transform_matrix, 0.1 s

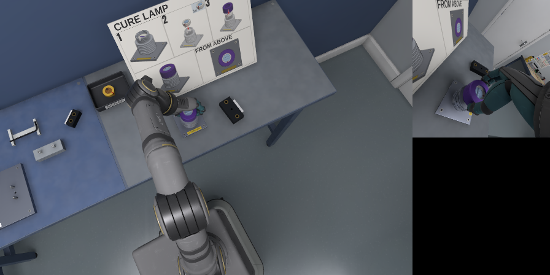R 459 -158 81, 1 1 -100, -30 -96 -1, 46, tips 12 10 104, 18 69 106, 3 68 105. Base. Camera 136 -56 904, 26 -13 -96, -47 -88 0
matrix: 0.955 -0.296 0.012 0.459 -0.296 -0.955 0.006 -0.158 0.009 -0.009 -1.000 0.081; gripper: 0.046; thumb: 0.012 0.010 0.104; index: 0.018 0.069 0.106; middle: 0.003 0.068 0.105
base: 0.000 0.000 0.000

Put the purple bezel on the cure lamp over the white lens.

matrix: 0.647 -0.763 0.001 0.458 -0.763 -0.647 -0.001 -0.158 0.002 0.000 -1.000 0.080; gripper: 0.031; thumb: 0.015 0.032 0.100; index: 0.017 0.053 0.103; middle: 0.004 0.060 0.104
